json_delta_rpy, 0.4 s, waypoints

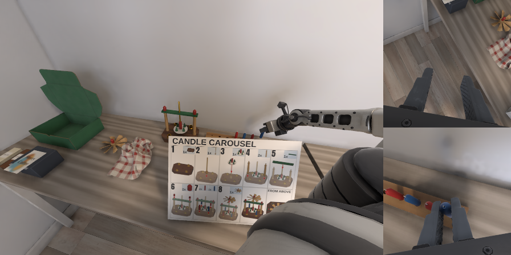R 345 -682 117, 60 -22 -77, -34 -94 0, 13. L 380 279 432, 56 0 -83, 0 -100 0, 40. Base. Head -36 37. Camera 110 -51 560, 64 -47 -61, -59 -81 0

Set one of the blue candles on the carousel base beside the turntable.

{"right": {"position": {"x": 44.7, "y": 55.6, "z": 37.5}, "rotation": {"roll": -0.1, "pitch": 0.0, "yaw": 1.8}, "grip": 0.00}, "left": {"position": {"x": 0.0, "y": 0.1, "z": 0.0}}, "base": {"forward": -0.2, "left": -0.1, "turn_left": 0.0}, "head": {"pan": 0.1, "tilt": 0.0}}
